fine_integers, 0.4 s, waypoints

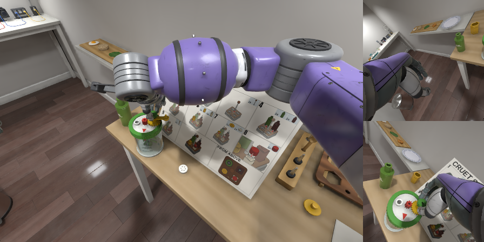R 483 -5 1072, 6 5 -100, 92 -39 3, 19, tips 14 30 124, 24 63 125, 6 64 125, -10 42 56. L 391 333 1153, 0 0 -100, -100 -9 0, 28, tips 15 -25 124, 24 -68 125, 6 -68 125, -10 -41 66. Base. Head -12 46. Camera 104 -16 1418, 68 -14 -72, -21 -98 0
48291,-521,107178,-26069,-17360,-1150,1900,1418,2983,12374,2423,6340,12471,625,6427,12493,-991,4225,5631,39140,33305,115334,-23129,21236,0,2828,1498,-2513,12414,2408,-6844,12548,632,-6838,12548,-998,-4055,6601,0,0,0,-2087,8024

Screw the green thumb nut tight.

48334,-566,106875,-31017,-6367,-968,389,1691,4899,11742,2266,5584,12235,565,5566,12145,-986,4148,5682,39204,33272,115327,-23131,21243,-5,2849,1500,-2520,12415,2495,-6841,12543,630,-6845,12546,-996,-4055,6611,2,-7,-1,-2085,8024
